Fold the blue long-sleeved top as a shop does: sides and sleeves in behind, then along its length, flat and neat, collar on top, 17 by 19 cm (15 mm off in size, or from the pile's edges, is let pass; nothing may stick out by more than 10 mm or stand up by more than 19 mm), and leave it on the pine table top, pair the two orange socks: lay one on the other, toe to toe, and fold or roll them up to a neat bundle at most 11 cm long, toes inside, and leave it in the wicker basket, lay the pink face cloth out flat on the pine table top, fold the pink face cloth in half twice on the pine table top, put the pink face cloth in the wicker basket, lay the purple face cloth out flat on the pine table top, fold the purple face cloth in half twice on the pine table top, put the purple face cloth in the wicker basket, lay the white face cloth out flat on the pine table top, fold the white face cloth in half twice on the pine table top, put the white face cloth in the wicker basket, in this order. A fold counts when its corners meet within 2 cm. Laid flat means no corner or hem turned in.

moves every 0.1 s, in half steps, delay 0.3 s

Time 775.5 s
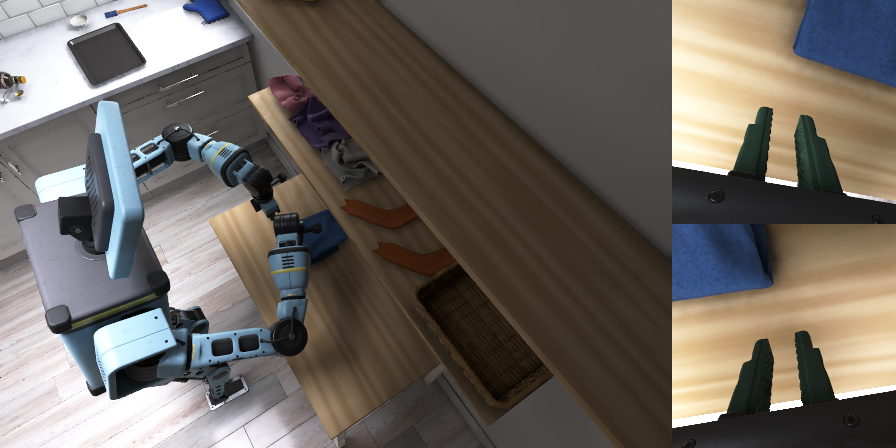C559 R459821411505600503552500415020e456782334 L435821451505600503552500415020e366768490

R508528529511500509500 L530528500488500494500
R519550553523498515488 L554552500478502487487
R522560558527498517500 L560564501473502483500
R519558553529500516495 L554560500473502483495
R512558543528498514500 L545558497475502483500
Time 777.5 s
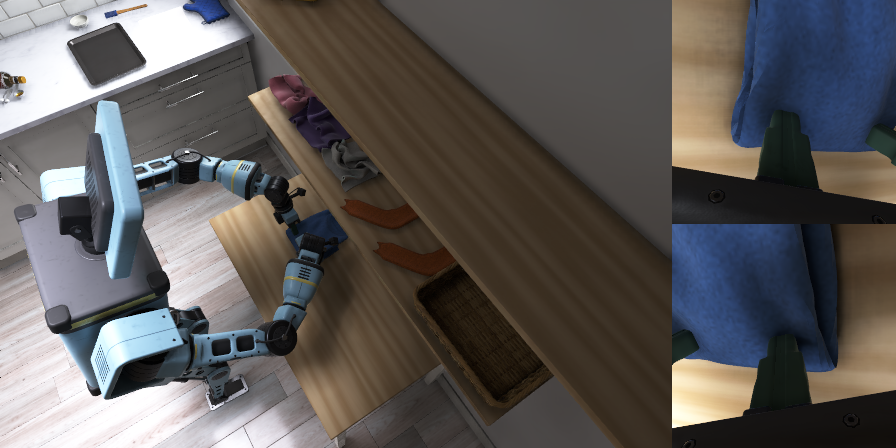C559 R464853429487594532551534421000e447799338 L453852450522594473548466419000e366788481

L498512501
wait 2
R503484500 L498494501
R503466500e514482495 L500476503
R504452499 L501462504
R504446495 L498448504502500499500
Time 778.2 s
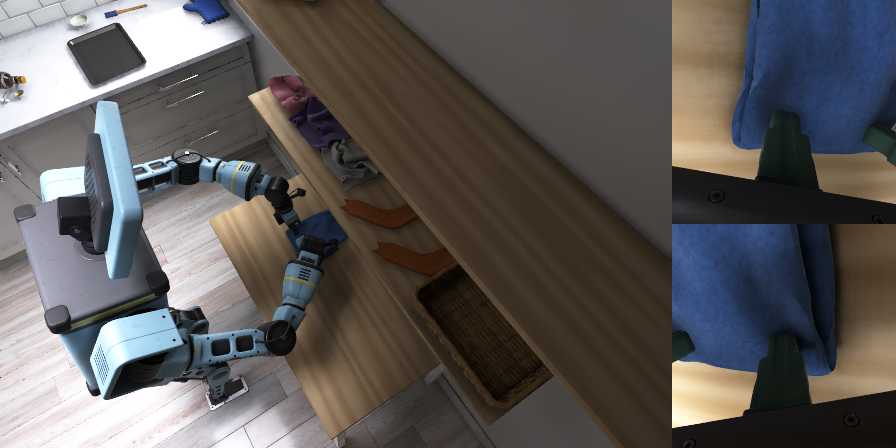C559 R464855429487594532551534421000e447799339 L453853450523594473548465419000e366788481

R506438495502500499500 L496440508502500496500
R514434492502500496500 L499432516502500496500
R522426489504500495500 L498426524502500496500
R524426485504500495500 L496426525504500495500e487460527
R517452490 L497452517
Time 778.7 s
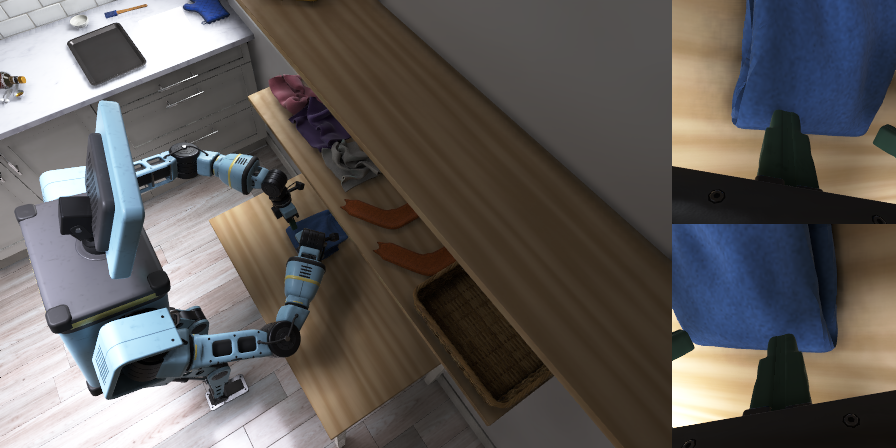C559 R465842428487594532551534421000e450794336 L453842451524594474547466419000e365784485

R505486496 L499484506
hold
hold
R502540516500500503500 L515542494497500502500
R501580529496500505500 L528582487496500505500
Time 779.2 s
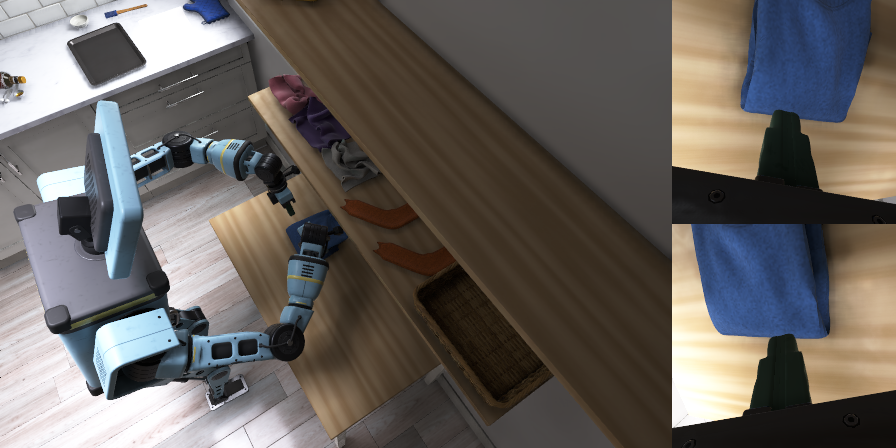C559 R470828425490593534552534422000e454789333 L452828456526593476546466418000e363777490

R500588527495500506500 L526588488498500507500
R500568520498500504500 L520564493498500504500
R497556512500500503500 L510550493
R498544507 L505540496
R500534503 L503530500
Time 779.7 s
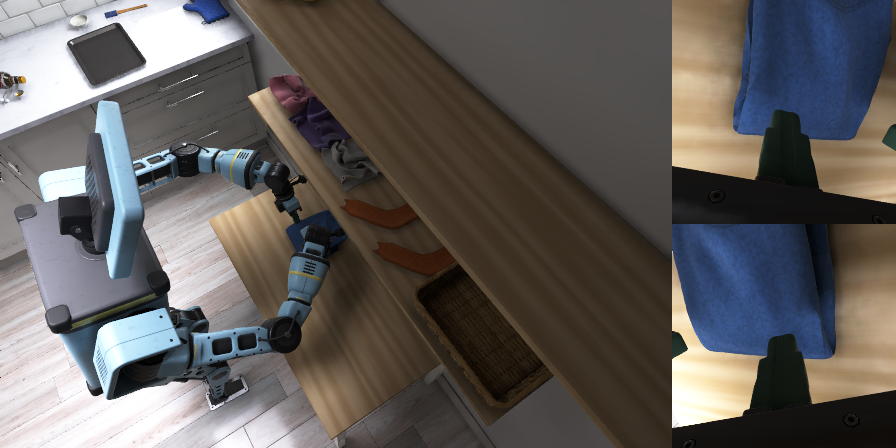C559 R470841430487594532551534421000e450793340 L457841455523594474548466419000e368782483

R500524503 L502520499500500500500
R500512503e501498502
R500504500 L500504500
hold
hold
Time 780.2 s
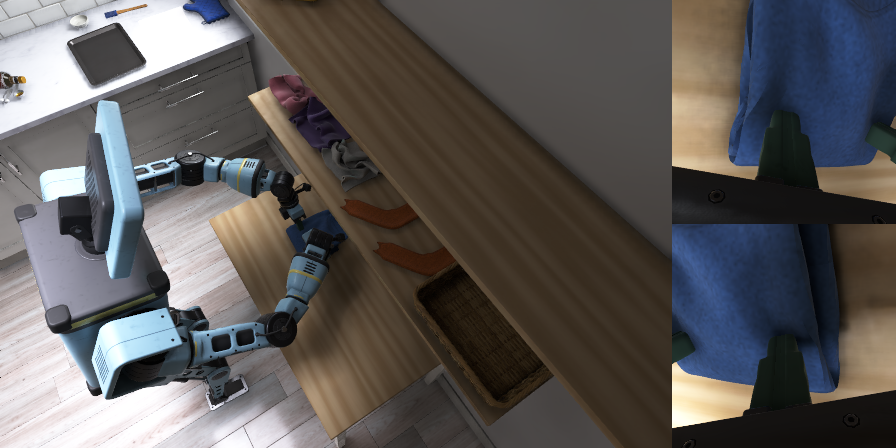C559 R470852432486594532551535421000e447796344 L459851454523594473548466419000e370787478

R495500496 L495502496
R490502493 L490502493
R489502491 L486502491
R489500491 L487500489e493496510
R489500491 L489500491
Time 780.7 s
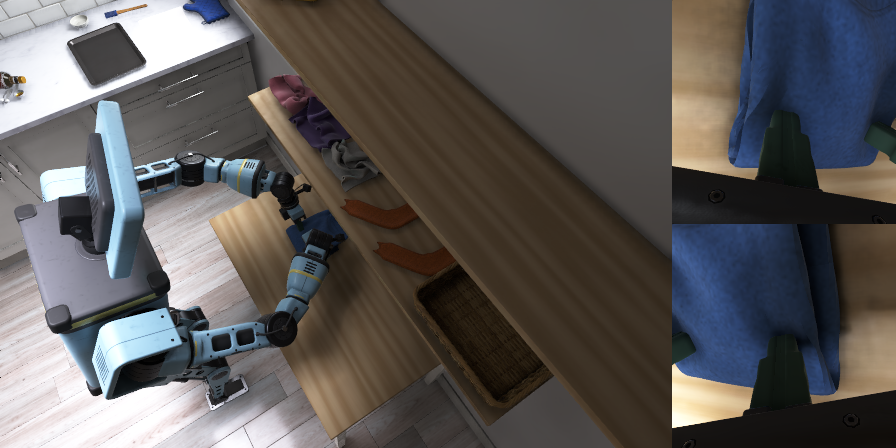C559 R469852432486594532551534421000e447796343 L458851453523594473548466419000e370787478

R487502492 L490500493
R487502492 L486504491
R489500491 L489502491
L494500495
hold
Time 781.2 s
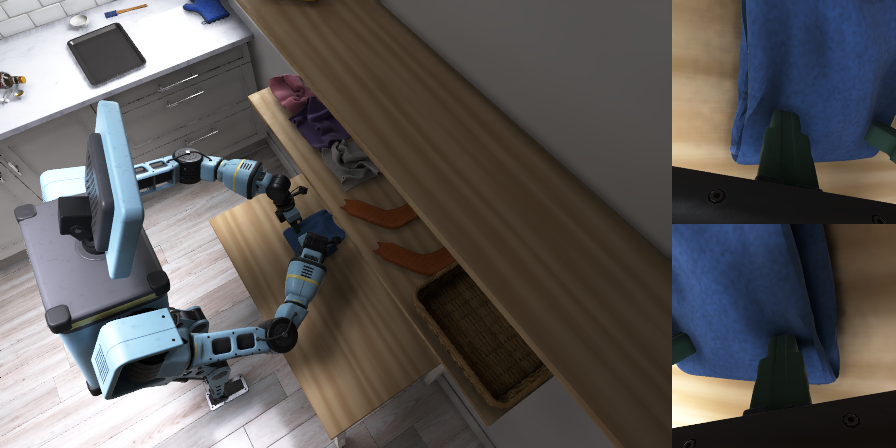C559 R466853429486594532551534421000e448797339 L455851451523594474548466419000e367787481

hold
hold
hold
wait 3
R499482498 L498486501
R498462497 L497470502
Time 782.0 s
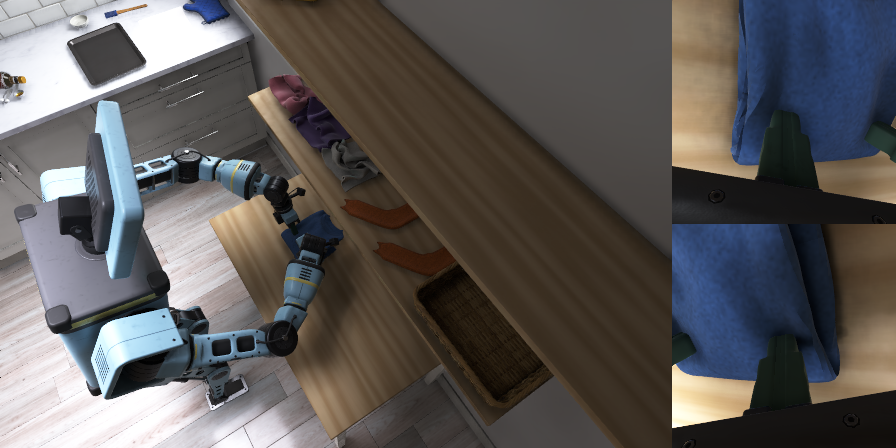C559 R465853428486594532551534421000e448798338 L453851450522594474548466419000e366787482

R501452494496500498500 L494460505504500502500
R500452490492500496500 L490458503506500505500
R497450482487500492500 L482454506513498508500
R492450471481502487500 L469452505519498513500
R483448460477502485500 L457446502523498515500
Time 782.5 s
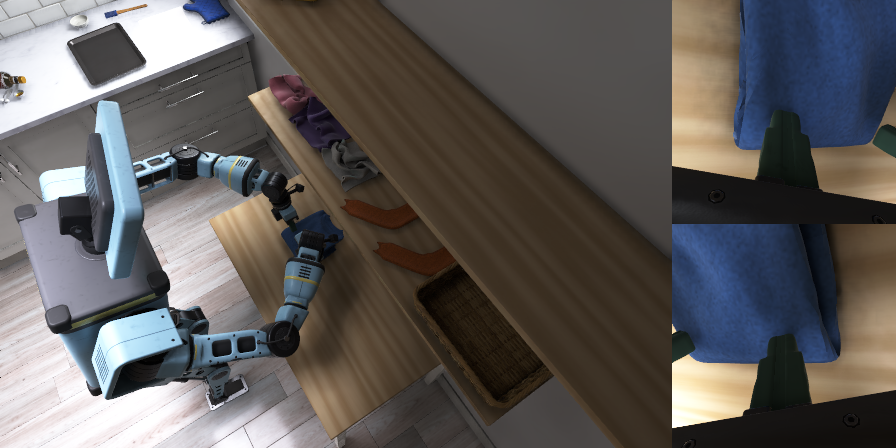C559 R464844427487594530551532420000e449796337 L452845450521595475548468418000e366785483

R477446452475500486500 L446444497523500515500e500454517
R473442443475500486500 L435440496523500515500e497452520
R474444440476502488500 L435440496522498513500e496456518
R483466463485502493500 L458462496514498509500
R493488488
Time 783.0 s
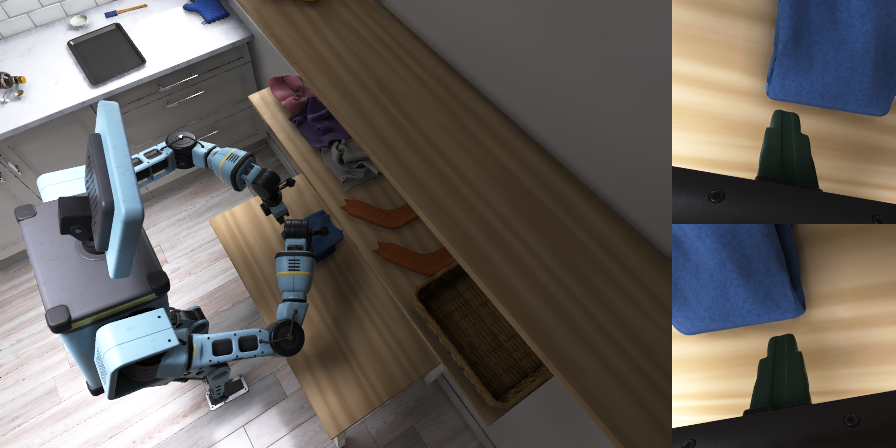C559 R460830417500599512553510416000e454788335 L441830451510599494552490415000e366775488

hold
hold
R530516503501500494523e504494495 L515508494488502494500
R560532504503500488540 L531514488478502487500
R571540505505500486538 L537520486474502484500
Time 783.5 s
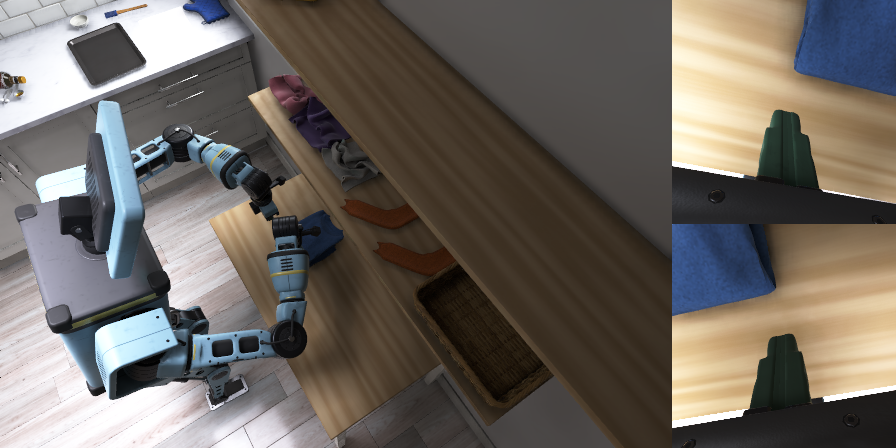C559 R458824411504600503552500415000e456785333 L434824450505600503553500415000e365769490

R568538508507500485540 L540520483473502483500
R561536510507500485532 L536524481473502483500
R555534512507500485540 L536524481474502484500
R552534514507500485500 L537524480474502484500
R547534517505500486514 L539524479475500483500
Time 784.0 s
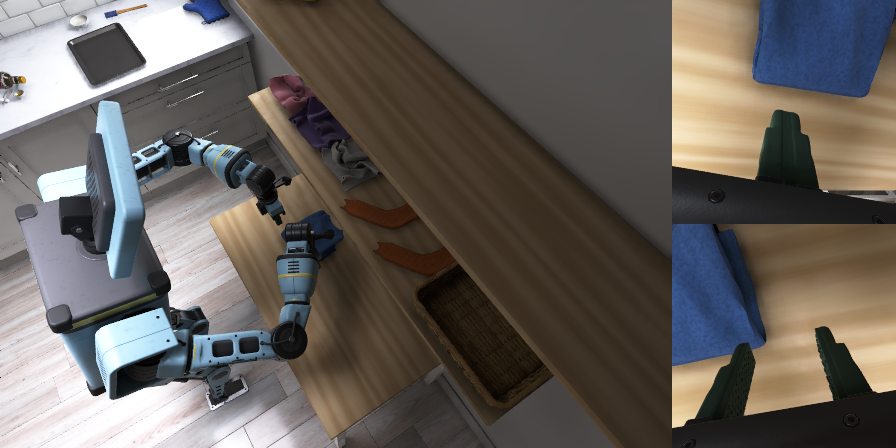C559 R471831412514599506552498415051e456785332 L441827447516598484550479416000e363775490

R543532521 L539528479486500491500
R539530523502500496504 L541530478
R540528521 L542534477
R534528520500500500503 L541536478
R526526518 L531536482
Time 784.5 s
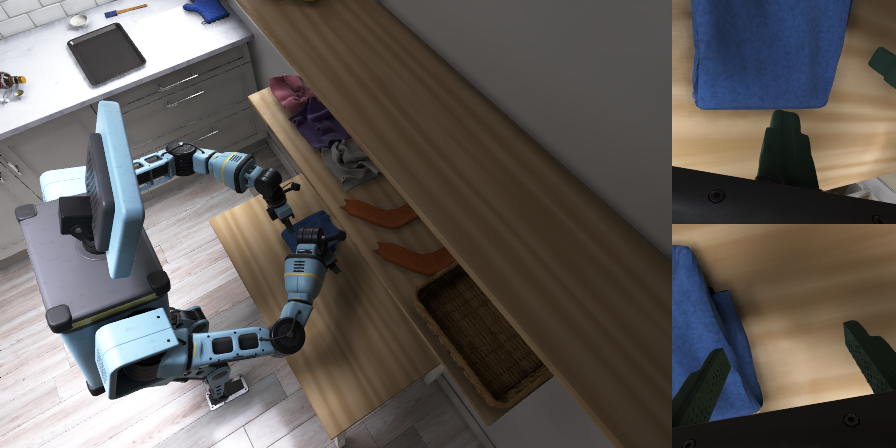C559 R486841417525596510552496414098e454787336 L453835441527589464545455423000e363784487

R517524513 L523532488500500497500
R509524506 L515530494
R504524502 L509528496
R503524500 L506528498
R501524502e495502504 L503526498
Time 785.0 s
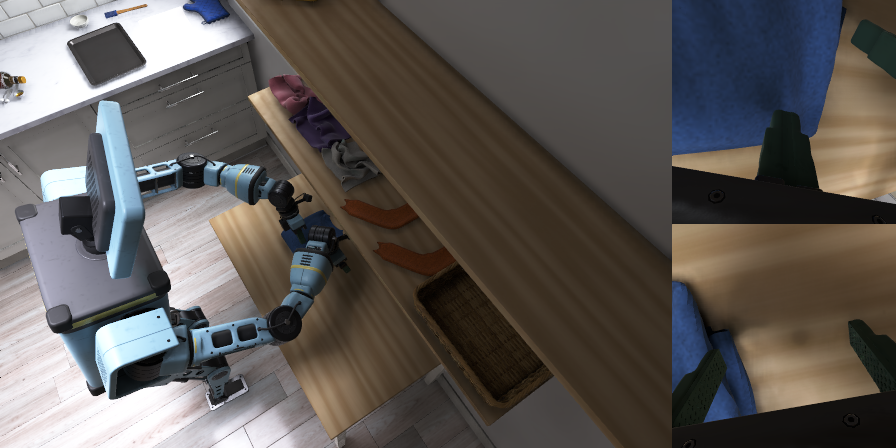C559 R494849421525596510552496414100e451788344 L462844436528589464545455423000e371788476

R498524501 L502524499
R498520501 L503522500
R500514500 L500514500
hold
hold
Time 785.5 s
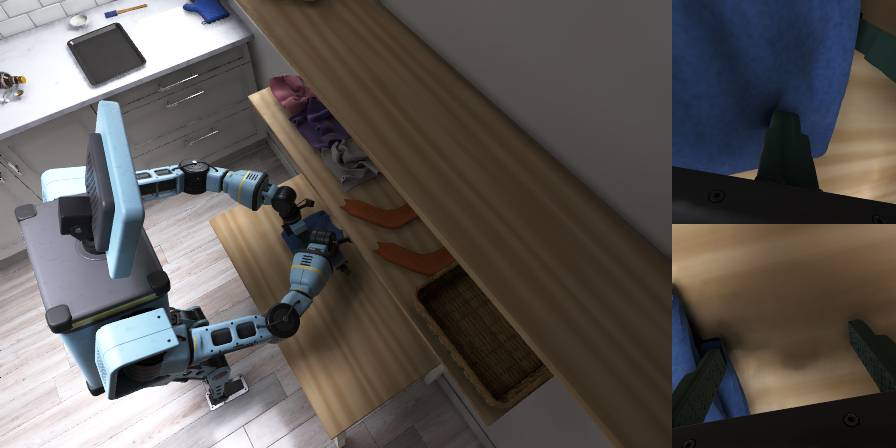C559 R494855422525596511552496415100e450790346 L463852436528589464545455423000e373791472

L500502500
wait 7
R500504500 L500504500
R500506500 L500508500
hold
hold
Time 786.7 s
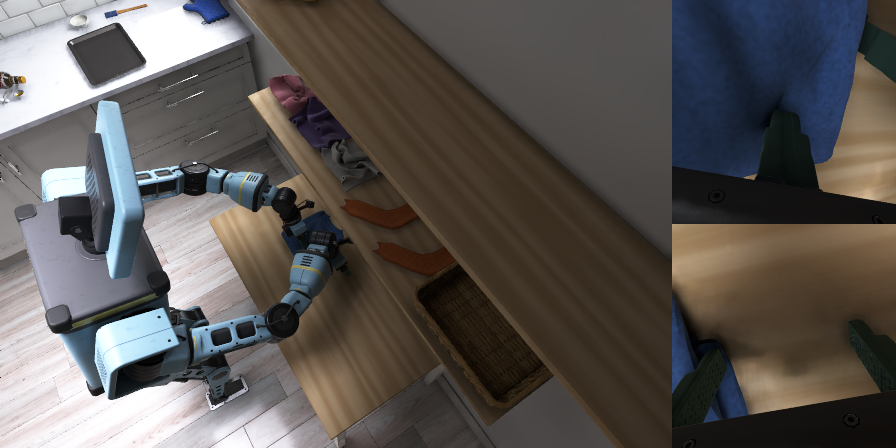C559 R494856422525596511552496415100e449790347 L463853436528589464545455423000e373791472

hold
L498502497e502494503
R500504500499502498500 L494502495
L492502493
L491502491
L491502491
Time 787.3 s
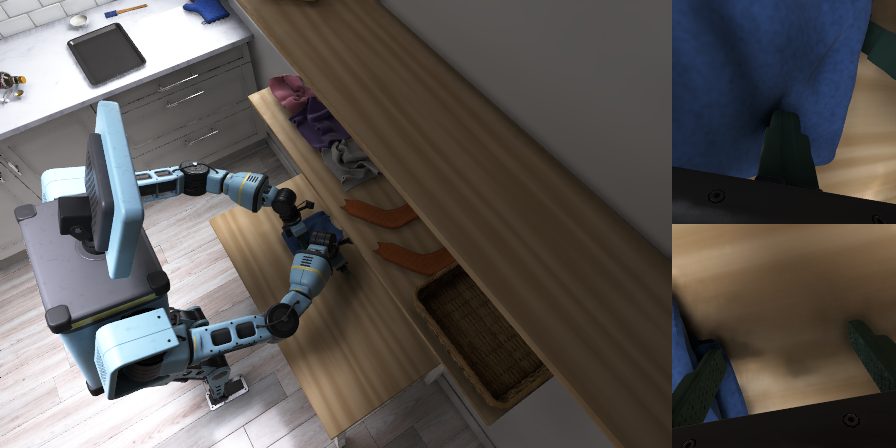C559 R494856422525596511552497415100e449790346 L463854435528589464545455423000e373791472

L492502493
L495502496
hold
hold
hold
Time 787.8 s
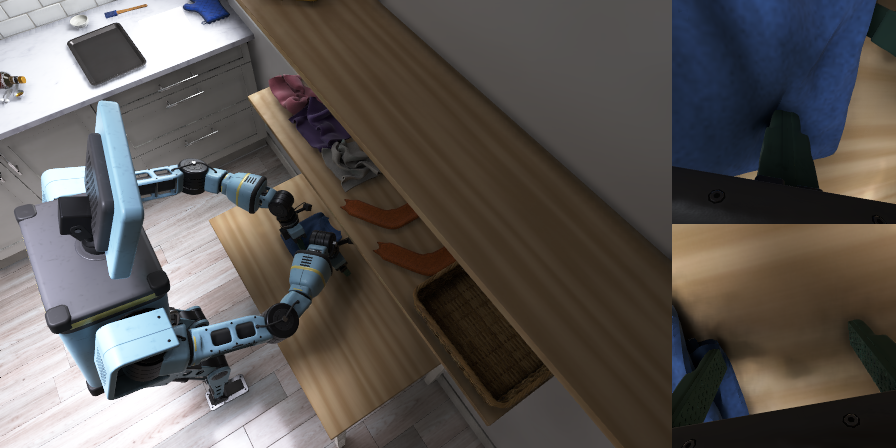C559 R494856422526596511551496414100e449790346 L461854433528589464545455423000e371792473

L496500495
L492502493
L494506495
L498508497
L499506498
hold
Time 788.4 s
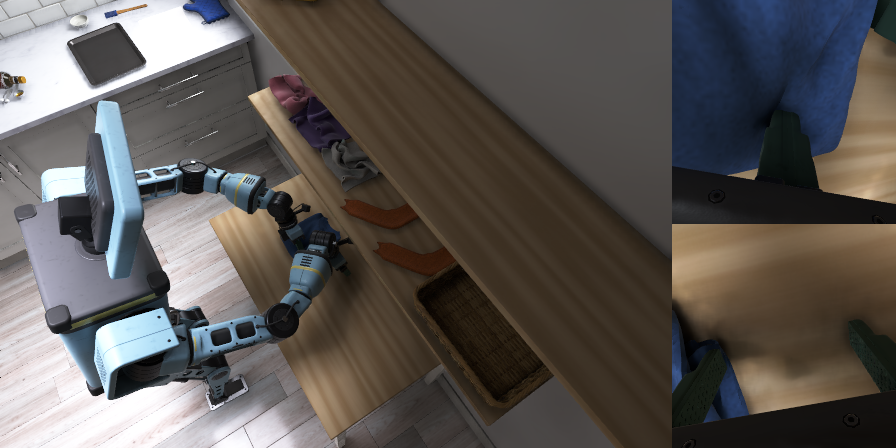C559 R494856422526596511551496414100e449790346 L459854432528589464545455423000e371792474

hold
L497492502
L495478506
L495468511
L493464515501500502500
L489460518506500505500
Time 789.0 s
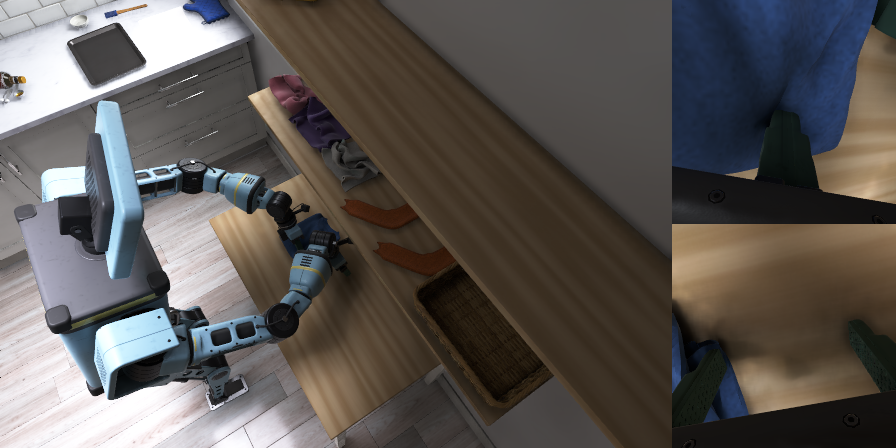C559 R494856422526596511551496414100e449790346 L459853432528589464545455423000e370792474

L482458523510500510500
L473458527515500514500
L464454532519498516500
L453450537523498518500e495450531
L443448541521500519500
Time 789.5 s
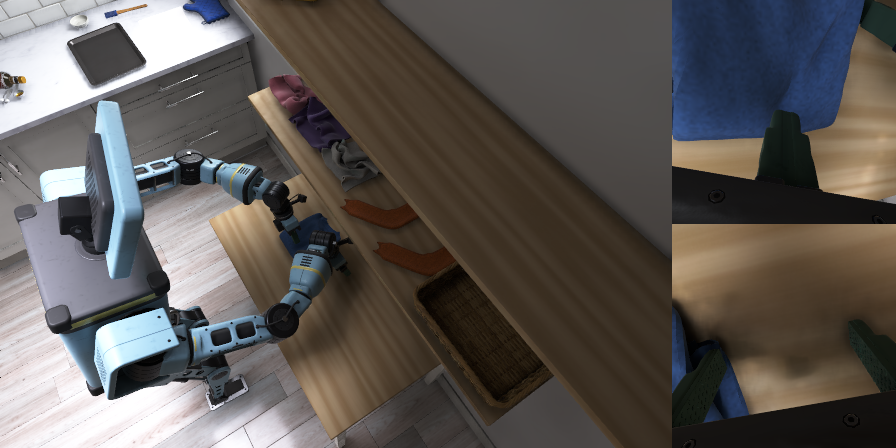C559 R494856422526596511551496414100e449790346 L455842437524592469547461421000e369787479

L434444546521500519500
L435446543520500517500
L458464528513500511500
hold
L498500501
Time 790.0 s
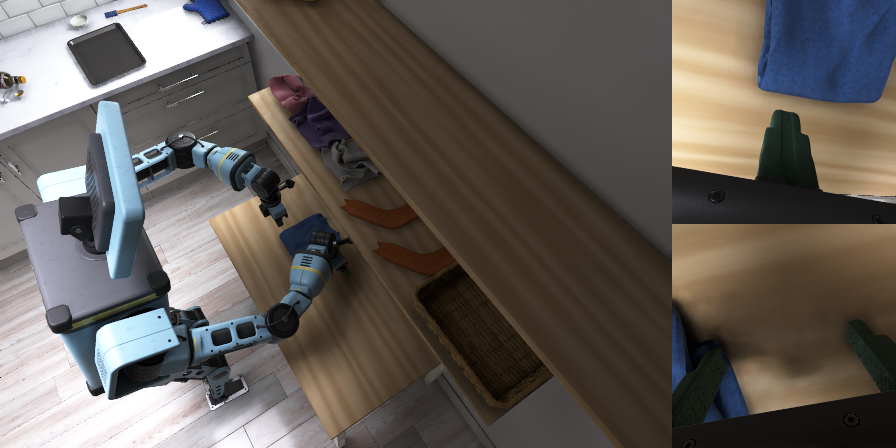C559 R494856422526596511551496414100e449791346 L440828448508599489552486415000e366775488

hold
L507504502
L534518512497500490500
L562534524495502476500
L571542530493504470500
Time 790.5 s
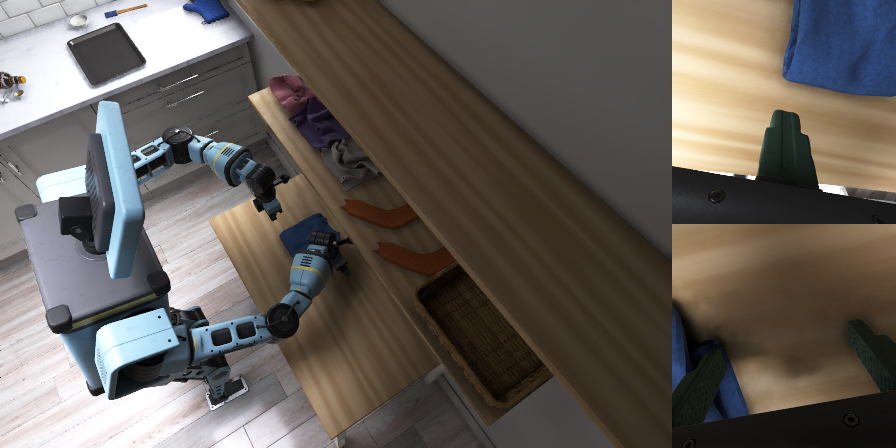C559 R494856422526596511551496414100e449791346 L436825450505600492552491415000e364772490

L573540529494504468500e495524494
L569538527495504469500e497524492
L566538523495504469500e499528488
L564542520496502478500
L563538521499500486500
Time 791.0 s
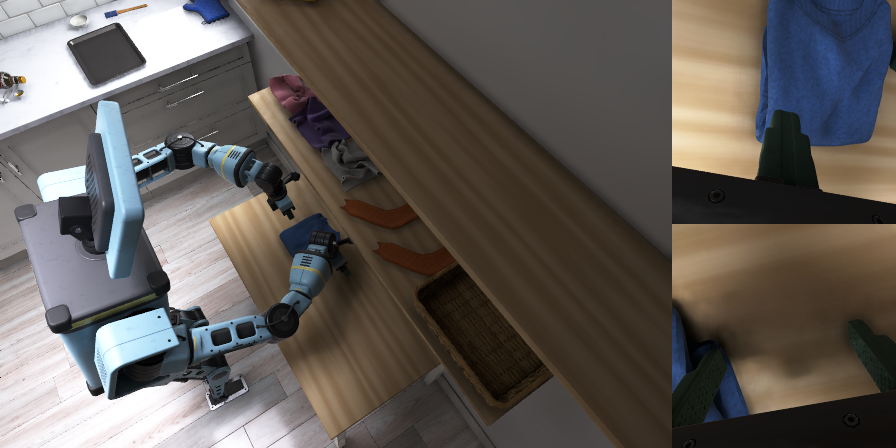C559 R494856422526596511551496414100e449790346 L453834457527595487546475415000e364777488

L560538518500500490500
L556538516501500494500
L545536511502500496500
L530534508502500496500
L516532505
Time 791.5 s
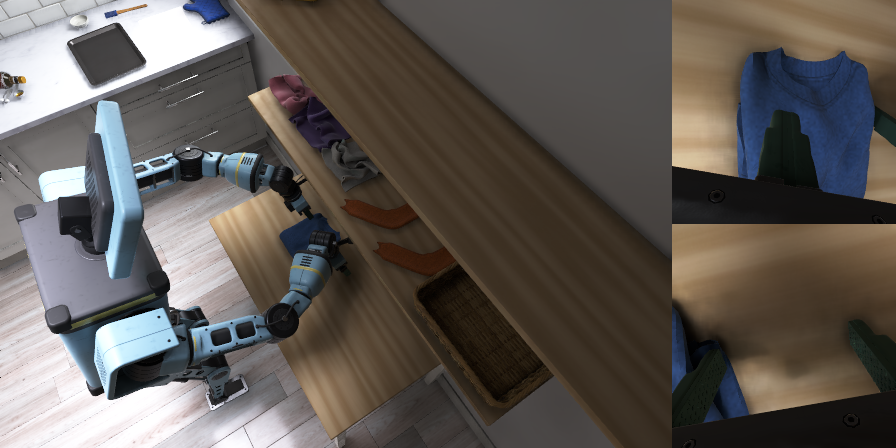C559 R494856422526596511551496414100e449790346 L470845462541590485541467415000e370783481

L510530503
L504526502502500499500
L503522500
L501514502
hold
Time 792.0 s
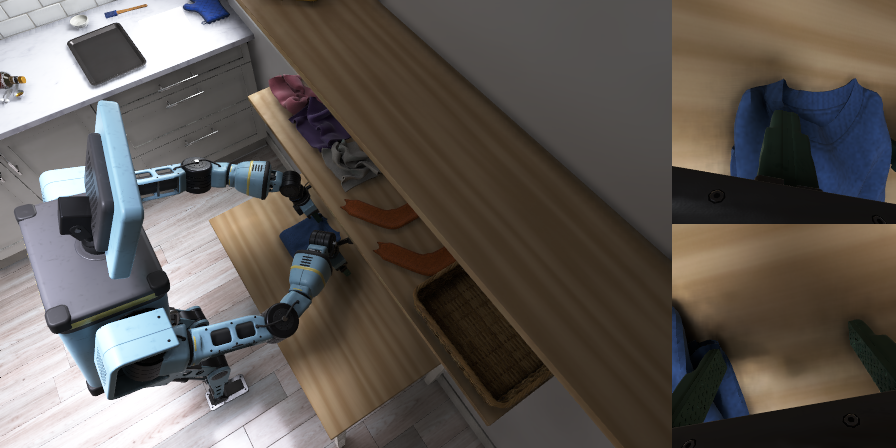C559 R494856422526596511551496414100e449790346 L475853464542589485540467415000e377786470

L500506500
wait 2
R498504504
R495504506
R494504509
R494504509
